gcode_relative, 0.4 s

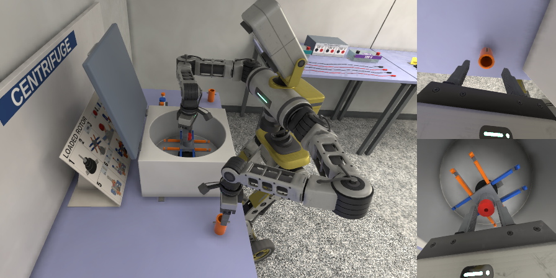R 389 -59 922, 0 0 -100, 57 82 0, 43. L 358 290 864, 0 0 -100, -40 -92 0, 72. Base. Camera 644 703 1585, -32 -70 -64, -94 34 10

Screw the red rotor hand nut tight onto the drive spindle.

T1 G91 G1 X0.0 Y0.0 Z0.0 A0.0 B0.0 C36.7 S43.2
